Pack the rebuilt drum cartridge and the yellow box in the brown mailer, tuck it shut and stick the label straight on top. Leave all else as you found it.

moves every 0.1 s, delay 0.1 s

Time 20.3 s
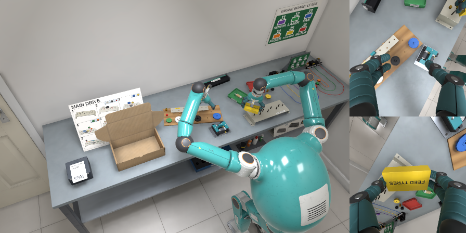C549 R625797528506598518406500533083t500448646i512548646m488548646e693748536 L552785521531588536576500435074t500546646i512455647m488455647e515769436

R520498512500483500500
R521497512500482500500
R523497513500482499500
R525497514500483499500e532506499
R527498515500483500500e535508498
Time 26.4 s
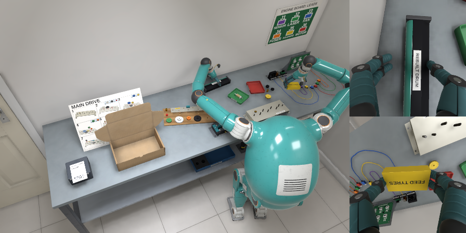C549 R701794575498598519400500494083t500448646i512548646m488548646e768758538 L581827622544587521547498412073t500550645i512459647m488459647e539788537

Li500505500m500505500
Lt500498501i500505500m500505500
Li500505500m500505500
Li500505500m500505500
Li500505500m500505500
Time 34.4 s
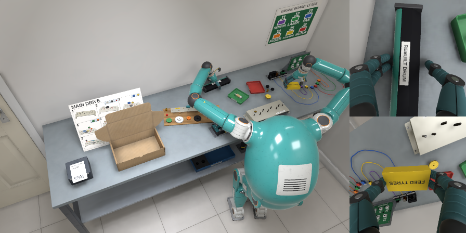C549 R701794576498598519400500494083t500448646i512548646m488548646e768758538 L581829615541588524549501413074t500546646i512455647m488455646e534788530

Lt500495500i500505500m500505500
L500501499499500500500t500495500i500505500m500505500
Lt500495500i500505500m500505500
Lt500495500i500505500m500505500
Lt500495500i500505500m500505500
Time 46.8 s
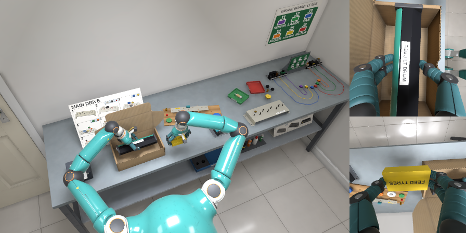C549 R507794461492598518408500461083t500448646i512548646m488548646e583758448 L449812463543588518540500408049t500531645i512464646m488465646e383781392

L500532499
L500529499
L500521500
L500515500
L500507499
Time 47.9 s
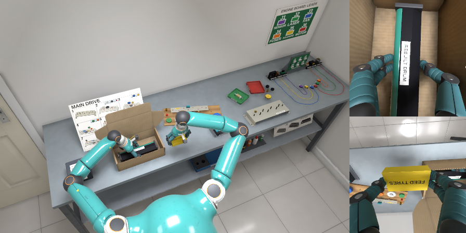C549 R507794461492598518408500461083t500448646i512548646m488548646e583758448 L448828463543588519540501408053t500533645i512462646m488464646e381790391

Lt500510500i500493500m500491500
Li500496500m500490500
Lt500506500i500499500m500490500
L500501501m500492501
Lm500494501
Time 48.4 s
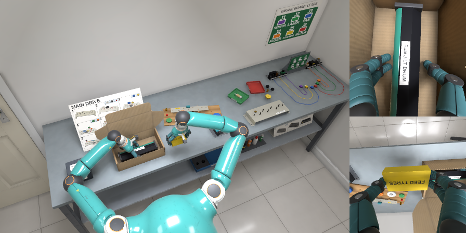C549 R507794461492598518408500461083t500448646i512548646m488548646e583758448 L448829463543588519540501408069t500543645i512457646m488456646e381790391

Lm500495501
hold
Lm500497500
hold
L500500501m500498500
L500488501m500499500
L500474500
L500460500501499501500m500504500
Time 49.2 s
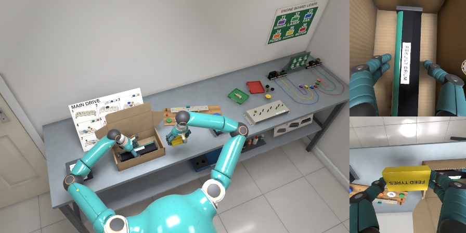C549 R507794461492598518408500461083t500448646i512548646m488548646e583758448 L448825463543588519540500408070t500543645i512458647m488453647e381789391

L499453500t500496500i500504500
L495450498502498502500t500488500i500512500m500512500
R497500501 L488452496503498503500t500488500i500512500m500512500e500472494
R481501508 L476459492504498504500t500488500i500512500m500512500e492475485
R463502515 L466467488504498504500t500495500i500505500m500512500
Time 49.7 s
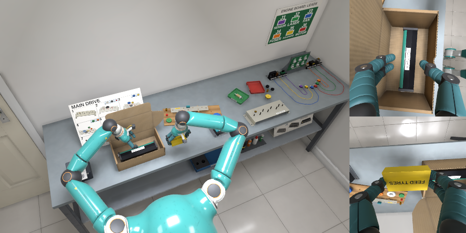C549 R506794462492598518408500461083t500448646i512548646m488548646e583758448 L445800462539589524542506410050t500532646i512468647m488464647e382777390

R454503518 L459471486504497505500t500495500i500505500m500506500
R454502519 L459470486505497505500i500504500m500505500
R456502518500499500500 L460471486505497505500i500501500m500501500
R456502518 L460472487505497505500t500493498i500505499m500506499
R455503518e456498504 L458473490505497505500t500498500i500502500m500502500
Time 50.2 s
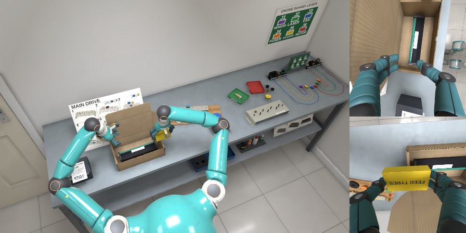C549 R482795471493598517408500460083t500448646i512548646m488548646e561758455 L423784455529589534546518413036t500526646i512474647m488472647e375769378

R455504517 L456475493504497505500t500493498i500506499m500506499
R457507514 L455479500504497505500t500503501i500499500m500501500
R459512511 L458484508504498504500
R462517506 L468494520503498503500
R467519501 L480504528502499503500
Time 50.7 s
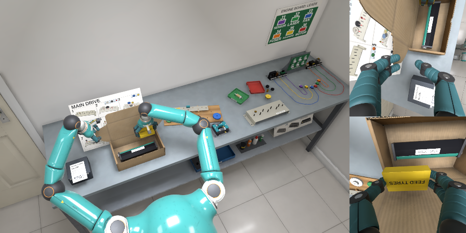C549 R459799479493598517408501460083t500448646i512548646m488548646e537759456 L400773455521588542548528417032t500525645i512476646m488476646e372765370

R481513500500500501500 L491506521m500499500
hold
R500499499
hold
hold
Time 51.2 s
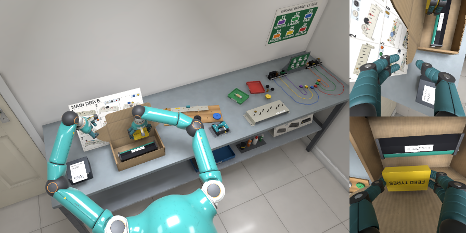C549 R452804478492598517408500460083t500448646i512548646m488548646e528762455 L396774461519588543548530418034t500526646i512475646m488475646e374765375

hold
R499514502
R497528503e499511504
R497534504e500512504
R497532503
R498528502
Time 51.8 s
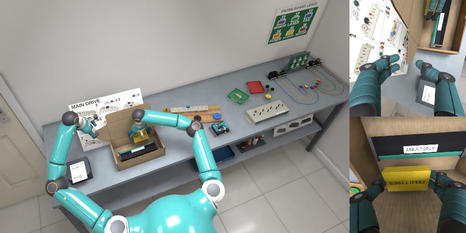C549 R451813480492598517408500460083t500448646i512548646m488548646e528766457 L396775462519588543548530418034t500526646i512475646m488475646e374765375

R499524502
R500519501
R500516500
R500514500
R500514500
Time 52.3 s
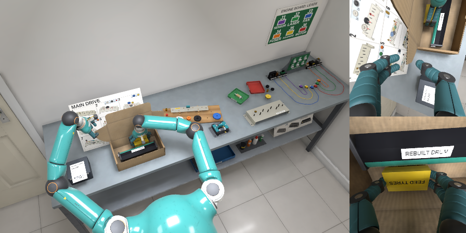C549 R451826480492598517408500460083t500448646i512548646m488548646e529772458 L396775462519588543548530418034t500526646i512475646m488475646e374765375

R500509500
Rt500514499i500488500m500488500
Rt500505500i500496500m500496500
Rt500499500i500501500m500501500
Rt500498500i500502500m500502500
Rt500497500i500503500m500503500
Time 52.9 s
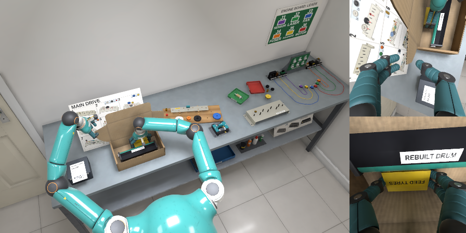C549 R451830480492598517408500460088t500445645i512550646m488550646e529774459 L396775462519588543548530418034t500526646i512475646m488475646e374765375

Rt500497500i500504500m500504500
Rt500492500i500510500m500509500
Rt500495500i500508500
Rt500497500
hold
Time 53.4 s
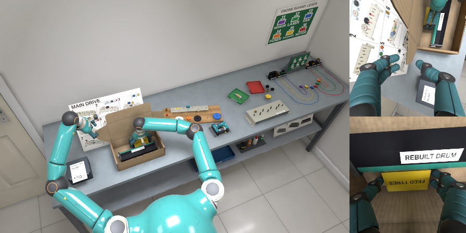C549 R451830480492598517408500460102t500439645i512558647m488558647e529774459 L396775462519588543548530418034t500526646i512475646m488475646e374765375

Rt500501500
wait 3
R500487500
R501472499500499500500
R503460493501495499500e502478495
R506455486502490499500e507473494
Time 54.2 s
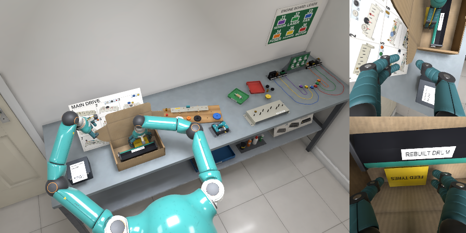C549 R451824480492598517409500459102t500440645i512559647m488559647e529772458 L396775462519588543548530418034t500526646i512475646m488475646e374765375

R509453484503487499500 Le500497498
R511456486503486498500t500504500i500496500m500496500
R514465493504484499500t500512500i500488500m500488500
R517475500504483500500i500488500m500488500
R519481504504483500500t500509500i500488500m500488500
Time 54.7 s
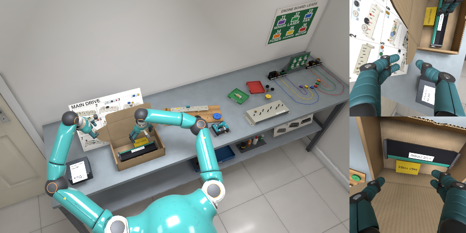C549 R456801474490597521421505439095t500443645i512555647m488556647e535759456 L396775461519588543548530418034t500526646i512475646m488475646e374764374

R520483504505483500500t500505500i500488500m500488500
R520484505505482500500t500504500i500488500m500488500
R519484505504482500500t500505500i500488500m500488500
R519484505504483500500t500507500i500488500m500488500
R519484505505483500500t500508500i500488500m500488500
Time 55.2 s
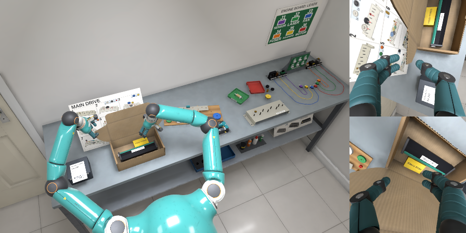C549 R466791476482595524445510417066t500454645i512537647m488537647e548758456 L396775462519588543548530418034t500526646i512475646m488475646e374764374

R520484505505483500500t500512500i500495500m500495500e523497497
R520484506504482500500t500512500i500495500m500495500e523497496
R519483506504482500500t500512500i500497500m500497500e521498496
R519483507504483501500t500501500i500496500m500496500
R519485509504483501500t500506498i500492498m500492498
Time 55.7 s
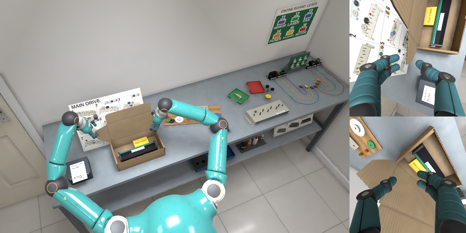C549 R476782479474593525475518405041t500469645i512527647m488527647e560757455 L396775462519588543548530418034t500526646i512475646m488475646e374764374

R519486511505482501500t500502500i500499500m500499500
R519486514504482501500t500509499i500495499m500495499
R519487518504483502500t500501501i500503501m500503501
R517490523504483503500t500500501
R513493527504483503500
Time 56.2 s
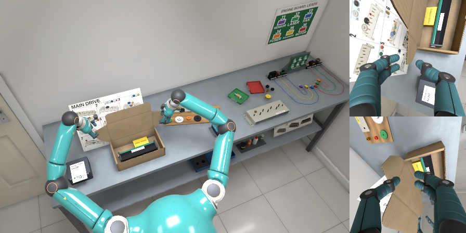C549 R486775486464591521506525403029t500476645i512522646m488522646e569759454 L396775462519588543548530418034t500526646i512475646m488475646e374764374

R502499531503485502500e492503504
R491505532502488502500e483503506
R491506521
R497503507501498500500
hold
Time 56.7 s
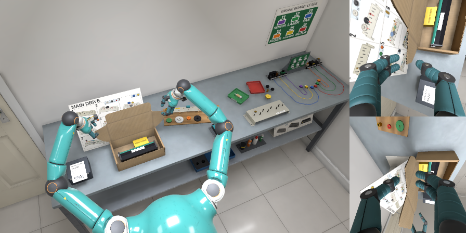C549 R487775501456588515527529408034t500474646i512525647m488525647e566761455 L396775462518588543548530418034t500526646i512475646m488475646e374764374

hold
R496506503 L502506502t500496500i500503500m500503500
R493513506t500505500i500496500m500496500 L504513504t500495500i500504500m500504500
R492516506t500504499i500497499m500498499 L504515505
R493515504t500511497i500492498m500492498 L504514505t500499499i500500501m500500501
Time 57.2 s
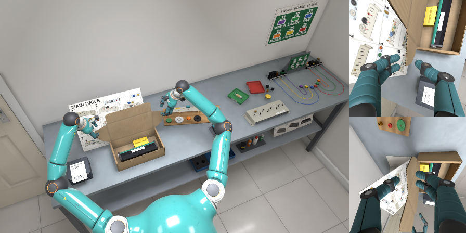C549 R485777501456588516528530409033t500474646i512524647m488524647e565762456 L397777462518588543548530418029t500523646i512477646m488477646e374766374

R493514502t500503500i500498500m500498500 L504513505t500494498i500504499m500504499
R494513502t500508498i500494499m500494499 L503512506t500499500i500502500m500502500
R496508501t500497501i500501501m500501501 Lt500496499i500503499m500503499
Rt500497501 L501502501t500493498i500505498m500506498
Rm500502501 Lt500502501i500500501m500500501
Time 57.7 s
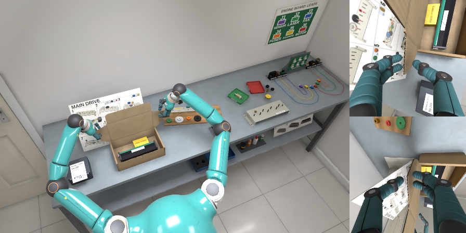C549 R482784503456588516528530409019t500482644i512518646m488519646e564765457 L399783465519588543548530418021t500518644i512480646m488481646e374768375

Rt500502501i500497501m500497501 Lt500499501i500502501m500502501
Rt500504500i500496500m500496500 L499500500t500499502i500502502m500502502
Rt500505500i500495500m500495500 Li500504500m500504500
Rt500505500i500495500m500495500 Lt500496500i500505500m500505500
Rt500505500i500495500m500495500 Lt500495500i500505500m500506500
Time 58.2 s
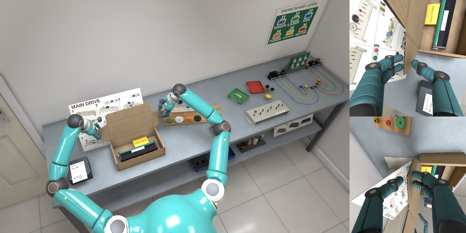C549 R482784503456588516528530409015t500484645i512516647m488516647e564765457 L399783465519588543548530418013t500515645i512484647m488485647e374768375

Rt500505500i500495500m500495500 Lt500495500i500505500m500505500
Rt500505500i500494500m500495500 Lt500496500i500505500m500505500
Rt500505500i500494500m500494500 Lt500495500i500505500m500506500
Rt500505500i500494500m500497500 Lt500495500i500505500m500506500
Rt500503500i500499499m500500499 Lt500498500i500506500m500501500
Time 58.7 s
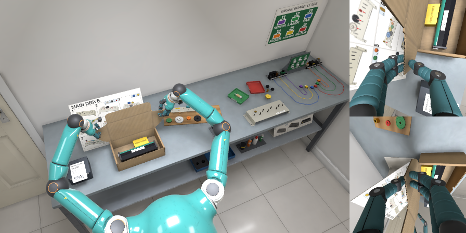C549 R482784503456588516528530409003t500490646i512510647m488510647e564765457 L398783465518588543548530418001t500509646i512490647m488491647e374768375

Rt500507497i500493497m500493497 Lt500493496i500506497m500507496
Rt500515492i500487494m500487494 Lt500486492i500512494m500513493
Rt500520488i500482491m500482492 Lt500479488i500516491m500517491
Lt500480489
Ri500483492
Rt500519489
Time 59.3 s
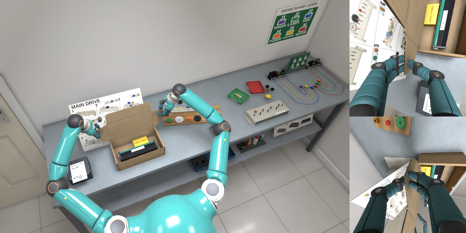C549 R482784503456588516528530409000t500493645i512508646m488508646e564765457 L399784465519588543548530418000t500507645i512492646m488493646e374769375

hold
R500499500500501501500 L500499499500498499500
R502499496497507502500 L502500496499493496500
R503500492494513503500 L504500492498488494500
R504500489493515504500 L505500490498485492500
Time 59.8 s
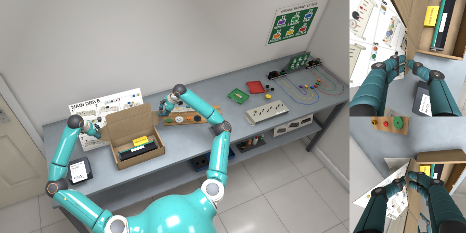C549 R483784501455588516518526405000t500493645i512507646m488508646e566766457 L399783463519588543557526422000t500507645i512493646m488492646e373769374

R503500489492515504500e512497496 L506500490498484492500
R502500489492516504500 L507501491498484492500
R502500489492516504500 L508501491498485491500
R500501488492515504500 L509502491497485491500
R499500488492515504500 L509501492497485491500
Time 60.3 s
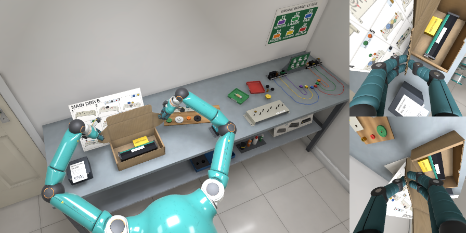C549 R484784496454587517491514401000t500493645i512506646m488509647e571765455 L402784459519587545579514440000t500507645i512493646m488492646e370769370

R498500487492515504500i500486493m500482491 L510501493498485491500
R497501487492515505500 L510501494498485491500
R496501487492515505500 L511502494498485490500
R496502488491515505500 L512503494498485490500
R496502487492515505500 L512503493498485491500
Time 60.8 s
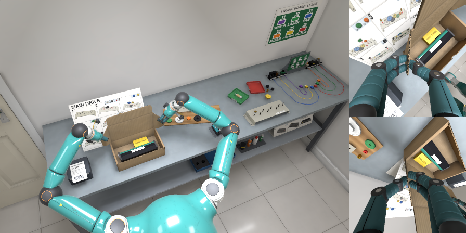C549 R484785490452586517462498407000t500493644i512507646m488509647e575765454 L407784455520586547593498465000t500507645i512493646m488493645e369769366

R496503486492515505500 L512504493498485491500
R496504486492515505500 L512505494498485490500e498498493
R496504487492514505500e506499497 L512505494498485490500m500515494
R495504489492514505500e505497497 L512506495498485491500
R495504490492515505500e504499498 L512506496498486491500t500479488i500513494
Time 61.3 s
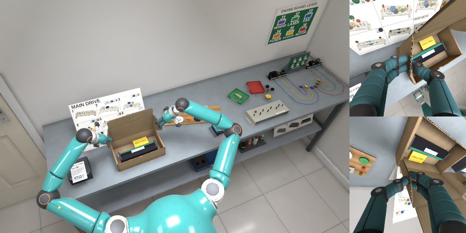C549 R482787483449584519437479425000t500494644i512508647m488508647e578765453 L413786452520584551598479496000t500508645i512493645m488493646e367768362

R495505491491515505500t500517491i500483491e503498498 L511507497497486490500
R495505492491515505500e501499499 L510507498497486490500
R495505492491514505500 L510507498497486490500
R495506492492514505500 L510508497497487491500
R499509491496510505500 L510512494500491493500i500512496
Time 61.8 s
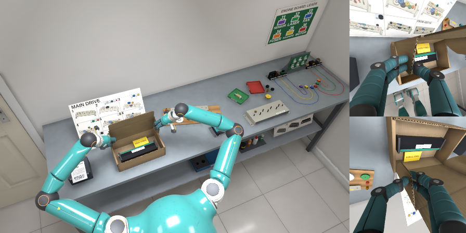C549 R479789478447582521423463449000t500495643i512508647m488509646e580765452 L418788450520582554590463522000t500508646i512493644m488492646e367768361

R503514488500505505500 L510517489503495496500
R505519487503501505500t500515492i500482490 L509522486505500499500
R506521488505498505500 L507524486506503500500
R506522489506496504500 L505526487507505501500
R506523491507496503500 L504527489507505502500
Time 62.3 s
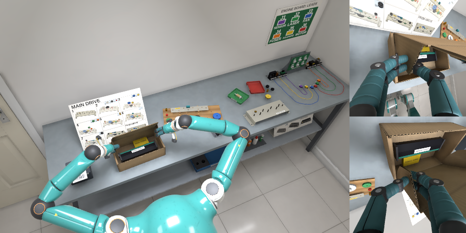C549 R482798471440575527425459447000t500495643i512508647m488509647e590768448 L422797444520575563589459520000t500509646i512493645m488492647e363771350

R505524493507496503500 L504527490507505503500
R504523494507496503500 L503526492506505503500
R502515497504497502500 L502518496503504501500
R500506499t500514494i500481490m500481491 L501509499
L500505500499502499500
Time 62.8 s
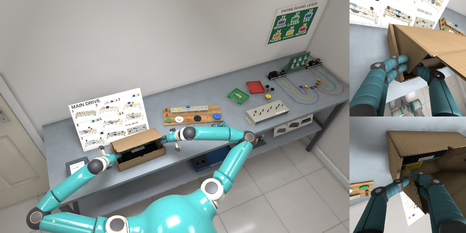C549 R484806468435569532430462439000t500495643i512508647m488509647e596771444 L423805441519569570592462512000t500509646i512492645m488492647e362773344

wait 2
Rt500511495i500484492m500485493 Lt500477486i500512496
Rt500504498i500494497m500494498
Rt500499500i500501500m500501500
Rt500498500i500502500m500502500
Rt500497500i500503500m500503500
Rt500496500i500504499m500504499
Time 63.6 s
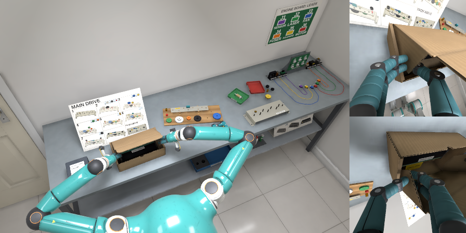C549 R484807468435569531430462440001t500493643i512511648m488511647e596771444 L423805440520569570592463511000t500509646i512492645m488492647e362774343

Rt500488501i500510499m500508499
Rt500486502i500508499
Rt500486502
Rt500495501i500502500m500502501
Rt500500501
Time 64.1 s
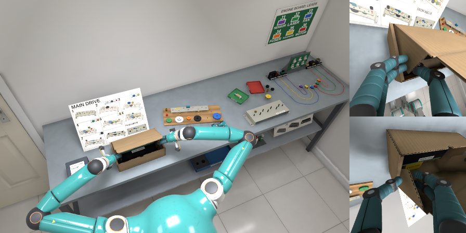C549 R483807468435569531430462440024t500478645i512519647m488519646e596771445 L423805440520569570592462511000t500509645i512492645m488492647e362774343

Rt500503500 Li500511496
R501500499t500502500
R506498486495499498500
R512496471490497496500t500497500i500503500m500503500
R510490462488499492500t500489500i500511500m500511500e499488497
R504484460489501488500t500480500i500519500m500519500e484484507
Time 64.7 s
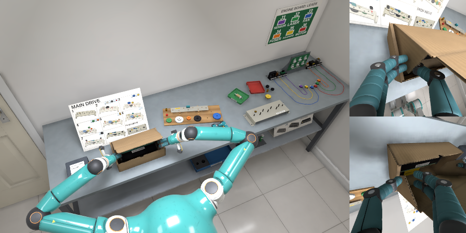C549 R487805458439576522429459443028t500477646i512522647m488522647e597769443 L423805440520569570592462511000t500509645i512492645m488492647e362774343

R496478460490502485500t500475500i500525500m500525500e468480516
R490474462492503484500t500480500i500520500m500520500
R481469466496503483500m500513499 Lt500477486i500510497
R473464472501502483500
R467460479504500484500
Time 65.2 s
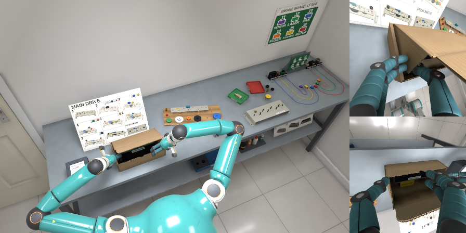C549 R482792440462591516417474450078t500452646i512547647m488547647e579758450 L423805440520569569592462511000t500509645i512492645m488492647e362774343

R464460484507499485500
R461463488508499487500e432464484
R459467493507498488500e436470479
R458484508505499492500e448486485
R458503522503500497500e460501494
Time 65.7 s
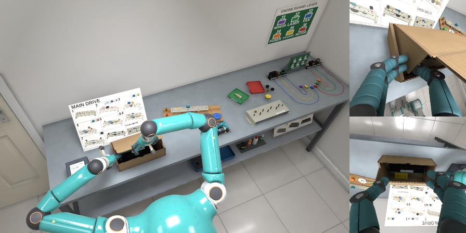C549 R463772434486595526415502447080t500451646i512548647m488548646e541740446 L423805440520569570592462511000t500509645i512492645m488492647e362774343

R468517524e476509501
R480523517
R491517510
R496511508501501500500
Ri500501500
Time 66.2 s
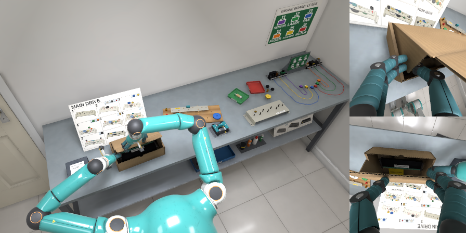C549 R451778441486595528416503446079t500451646i512547647m488547646e528742445 L423806441520569569592462512000t500508645i512492646m488492647e362774343

Rm500501501
R499505504
R500501501
R502495498
R502489496500501499500
R501484497i500501500
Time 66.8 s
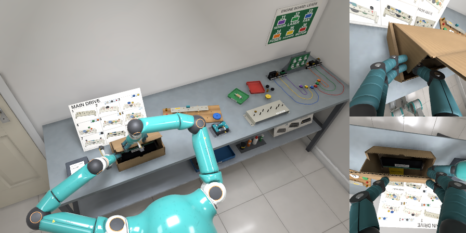C549 R451777441487595528415504447080t500451646i512548647m488548647e528742445 L423806441520569569592462511000t500508645i512492646m488492647e362774343

R498487505
R495494512
R495504512
R496511509i500499500
R498516505
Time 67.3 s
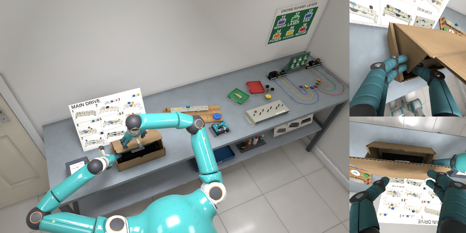C549 R450774444487595528415504447081t500451646i512549647m488548647e527741443 L423806441520569569592462511000t500508645i512492646m488492647e362774343

R499517502 Lt500476486i500510498m500517492
R500511500
R500505500
hold
hold
R501502498 Lt500486493i500506498m500510496
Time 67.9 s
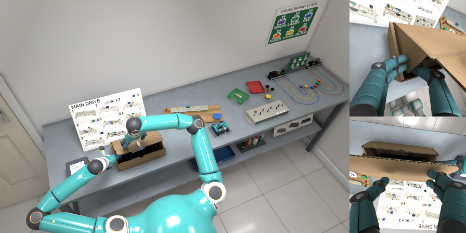C549 R449779445487595528415504447080t500451646i512548646m488548647e527744446 L423806440520569569592462511000t500508645i512492646m488492647e362774343

R502503495499501500500 Lt500499500i500501500m500501500
R503503494 Lt500501500i500499500m500499500
R503503495499501499500 Lt500503500i500497501m500498500
R502502494i500500501e500496497 Lt500503499i500495500m500497499
R502502494500501499500 L501499498t500507499i500492500m500494499
